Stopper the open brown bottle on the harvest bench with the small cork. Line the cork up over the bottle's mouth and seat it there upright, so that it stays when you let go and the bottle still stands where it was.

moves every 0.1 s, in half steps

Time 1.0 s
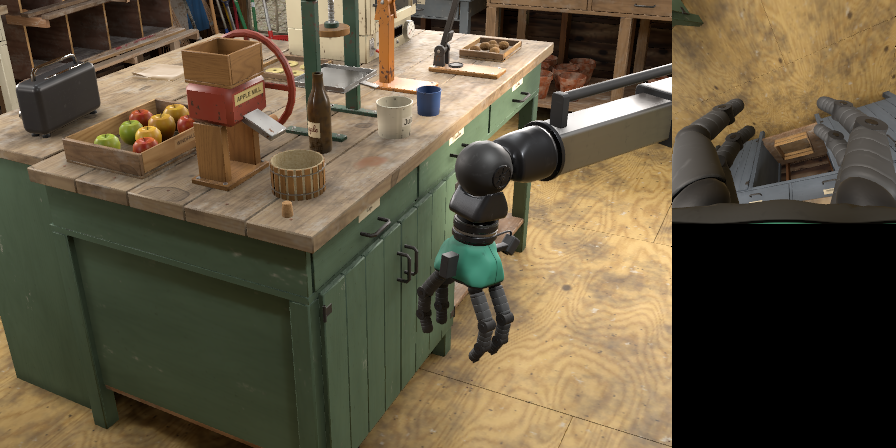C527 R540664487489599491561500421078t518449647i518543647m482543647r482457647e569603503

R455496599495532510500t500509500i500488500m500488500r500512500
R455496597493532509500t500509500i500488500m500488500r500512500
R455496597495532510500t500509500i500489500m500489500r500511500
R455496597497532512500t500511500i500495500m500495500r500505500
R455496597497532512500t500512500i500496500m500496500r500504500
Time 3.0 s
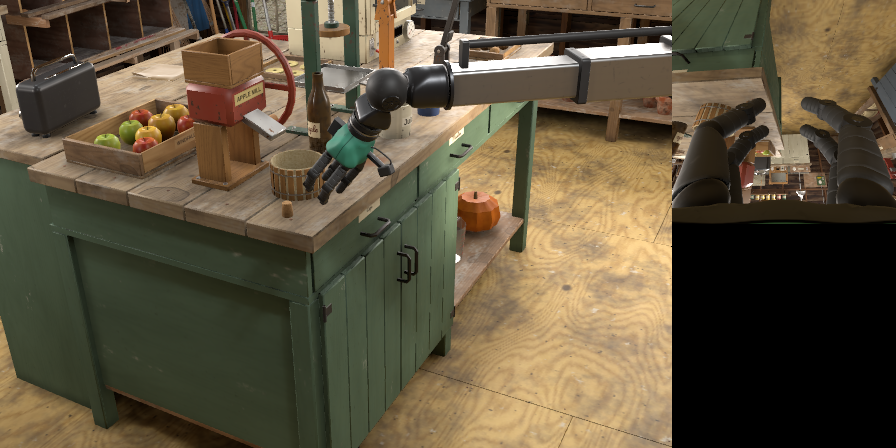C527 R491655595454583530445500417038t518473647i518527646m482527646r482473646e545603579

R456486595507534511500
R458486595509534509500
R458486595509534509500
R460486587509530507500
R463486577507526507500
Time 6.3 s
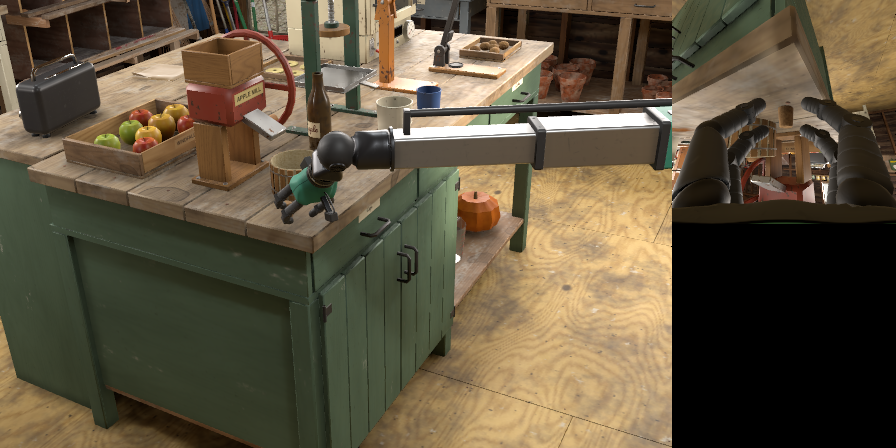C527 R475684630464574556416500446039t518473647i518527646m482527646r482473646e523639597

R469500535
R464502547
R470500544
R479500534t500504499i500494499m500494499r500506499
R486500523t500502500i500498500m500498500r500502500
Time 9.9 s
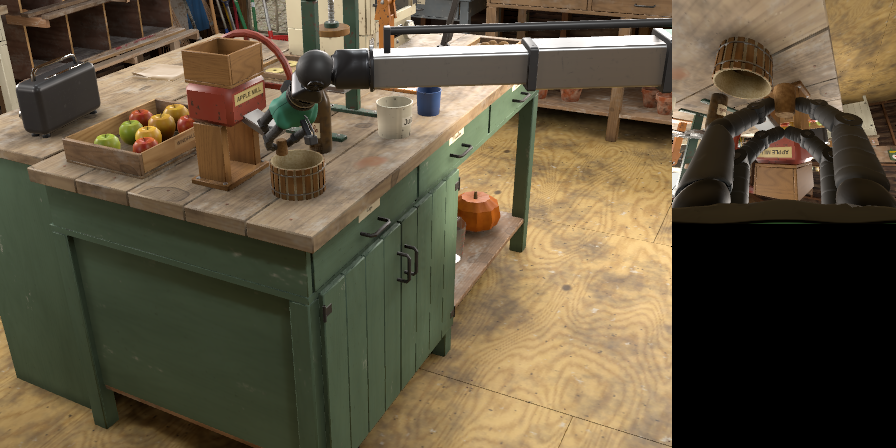C527 R467647642463573558416500446017t518485646i518518646m482507643r482493643e514602607

R500450500e500456498
R500450500e500458500
R500454500e500458500
R500460500e498458504
R500472500e498468504
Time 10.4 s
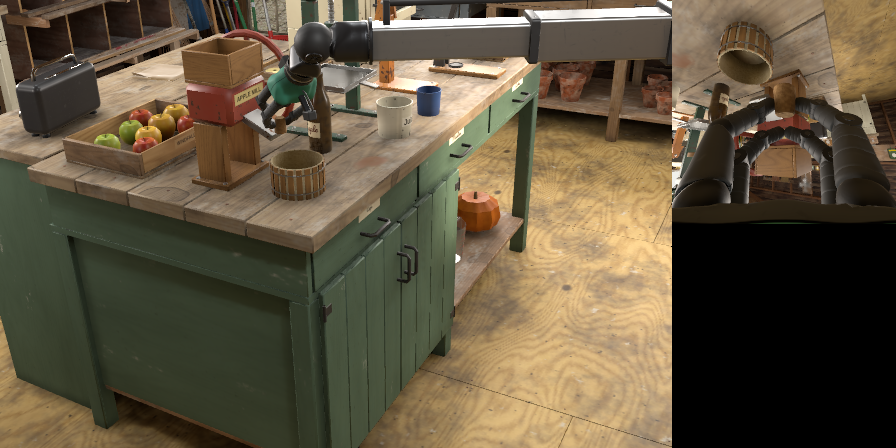C527 R467635642464574557416500446017t518485646i518518646m482507643r482493643e514589607

R500486500e500484500
hold
hold
R508498519
R516498542502500502500
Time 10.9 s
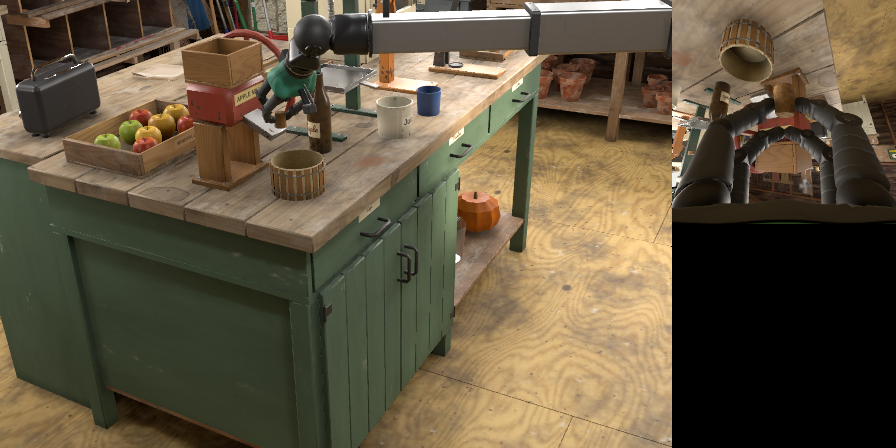C527 R467633643464574556416500446017t518485646i518518646m482507643r482493643e514587609

R525496564502498502500
R531496583502498502500
R536494593504498502500
R540494596504496502500
R542494596504496502500
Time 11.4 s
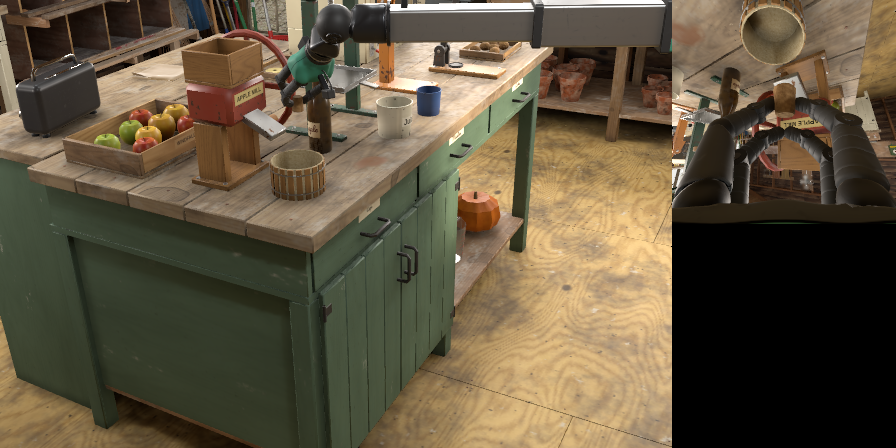C527 R476632666461572557417500444017t518485646i518518646m482507643r482493643e525587628

R544494596504498504500
R544494596504498504500
R540494598504498502500
R533494601504498502500
R523496600504498502500
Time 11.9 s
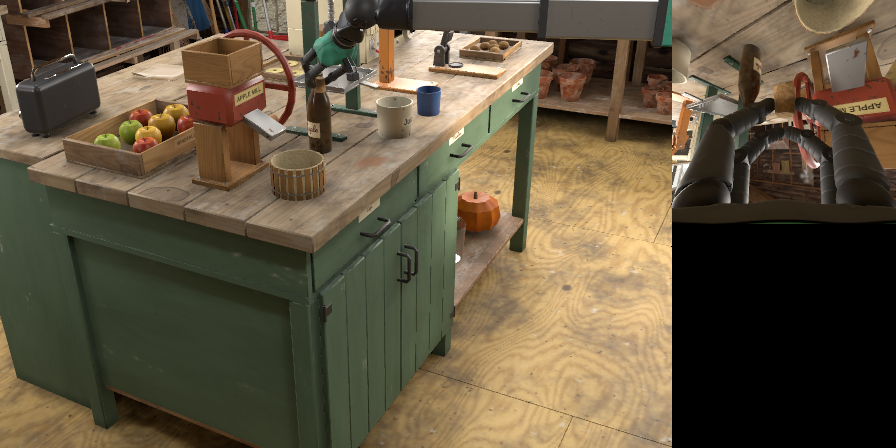C527 R487630693458569558418499442017t518485646i518518646m482507643r482493643e537587651

R513496604504498502500
R503496605502498500500
R493498606500498500500
R483500601500498500500
R480502591
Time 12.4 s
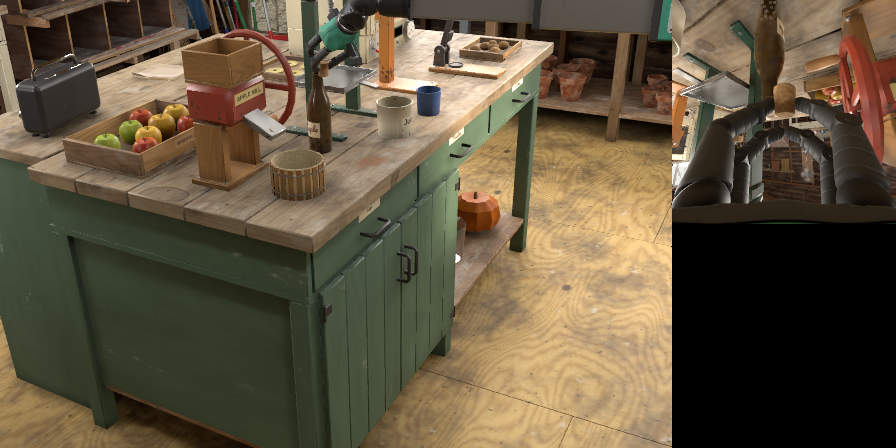C527 R487629722456569558420499440017t518485646i518518646m482507643r482493643e537587677

R481502577500498498500
R485502557500498498500
R489500539
R494500522
R499500510
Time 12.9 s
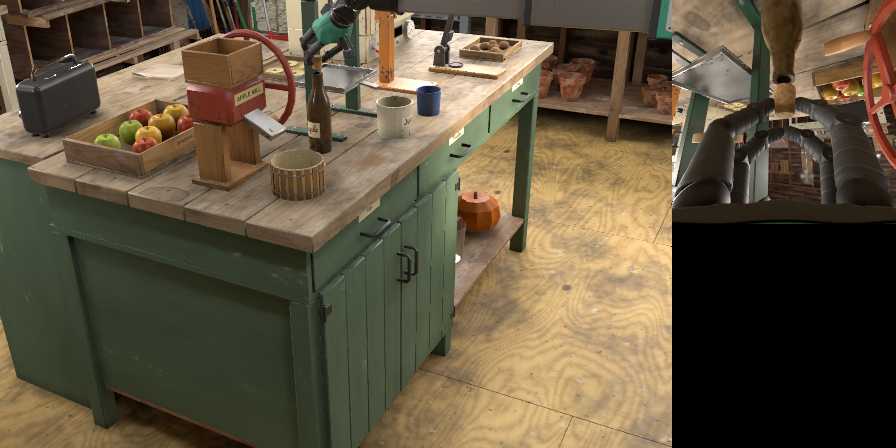C527 R483630736456569558420500440017t518485646i518518646m482507643r482493643e533588691

R500500502500500500500
R500500500
Rt500508497i500488496r500501500
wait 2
R498506500496500498500
R498510500494500495500m500500501r500501500
R498512502493500493500
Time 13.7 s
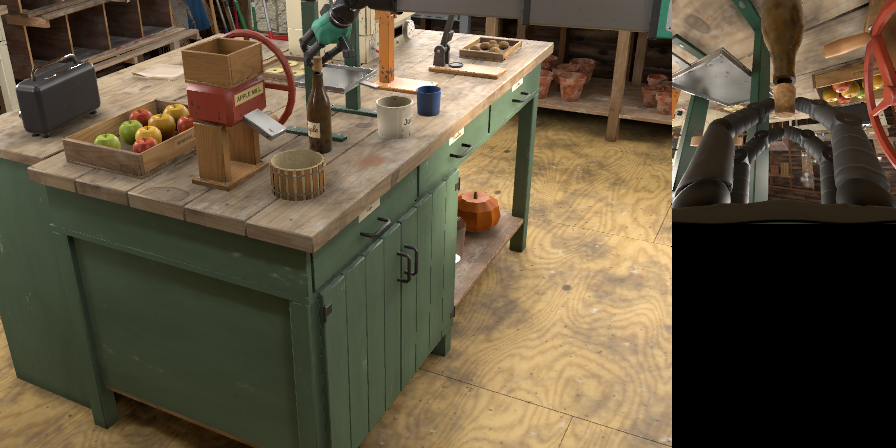C527 R483631736457571556420500440017t518485646i518518646m482507643r482493643e532588692

R498510500
R498506500496500498500i500490497r500499500
R500504500t500507498m500501500
R500502502498500498500i500491497r500498500
Rt500506498
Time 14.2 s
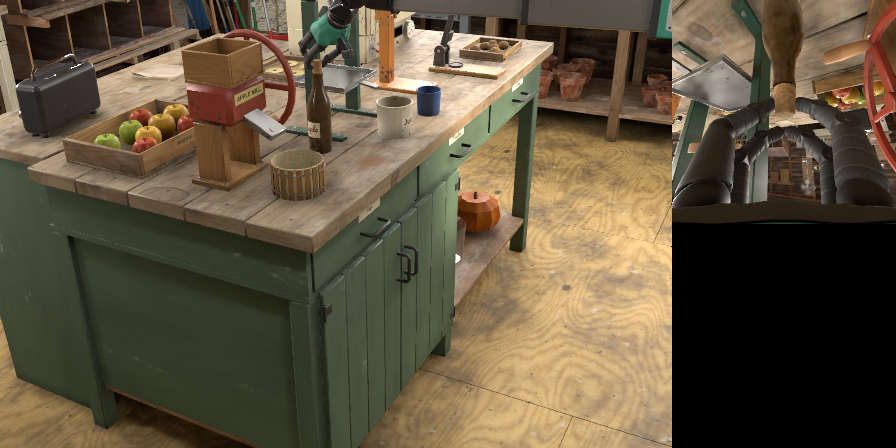C527 R483633736459574554420500440018t518485647i518518646m482508644r482492643e531588693

Ri500492498m500502501r500498501
hold
Rt500504498i500494498m500501500
Rt500501499i500498499m500500499r500500499
Rt500499500i500500499r500500499
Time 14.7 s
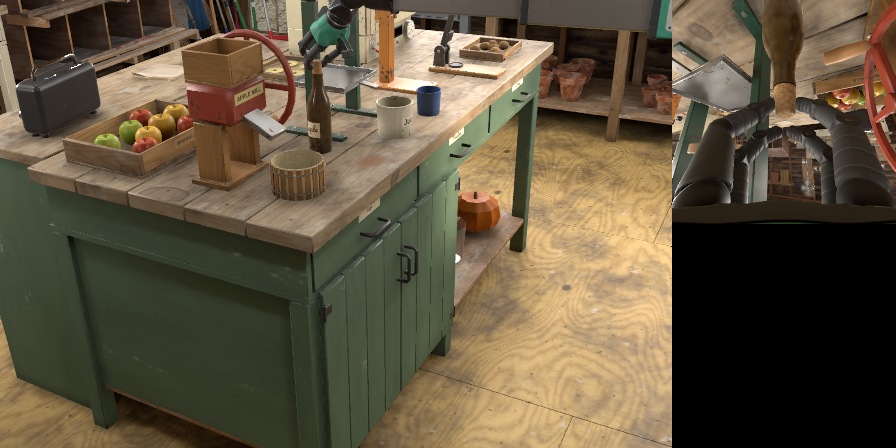C527 R483633736459574554420500440019t518484646i518519647m482510644r482490644e530588693

Rt500498500i500502500m500502500r500498500
Rt500497500i500503500m500503500r500496500
Rt500496500i500504500m500505500r500495500
Rt500494500i500505500m500510502r500491502
Ri500502500m500510502r500491502
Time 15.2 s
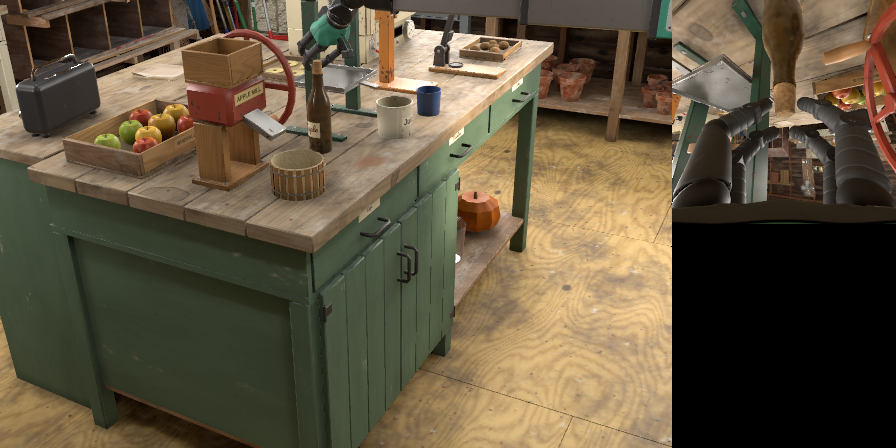C527 R483633736459574554420500440027t518480647i518523647m482513644r482486643e530588693

Rm500508502r500492502
Rm500505501
R502498498t500496500i500503500m500506501r500493501
R509498489t500491500i500509500m500511501r500489501
R518500475t500496500i500504500m500505501r500495501
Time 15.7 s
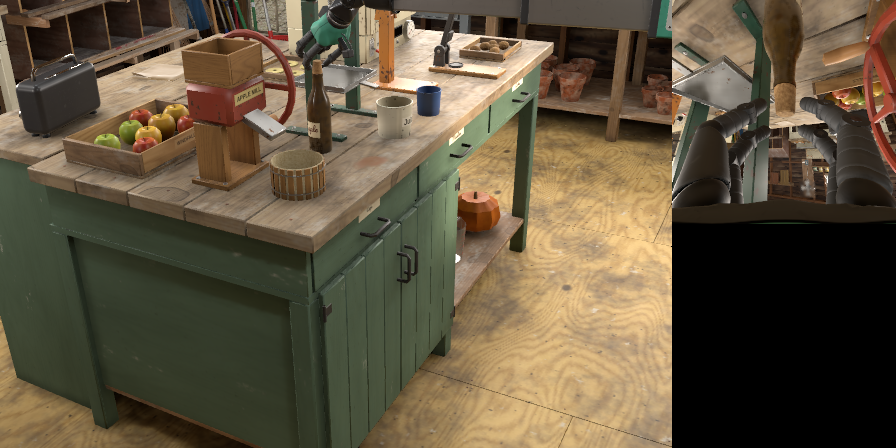C527 R483633736460574553420500440039t518472647i518527647m482527646r482473646e531587693

R532500457t500491500i500510500m500510500r500490500
R545500442t500492500i500508500m500508500r500491500
R554500432
R554500430
R548500436m500502500r500499500
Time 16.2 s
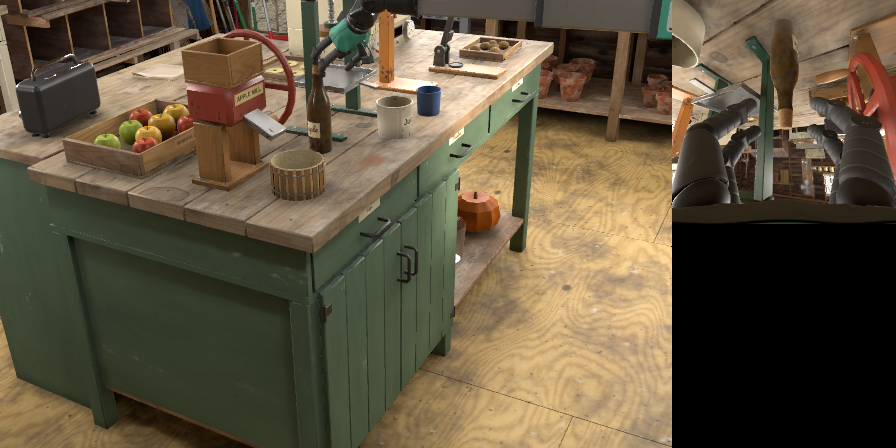C527 R495633720459574554420500439059t518462647i518537647m482537647r482462646e544587678

R539502447
R523502472
R507502491
hold
hold
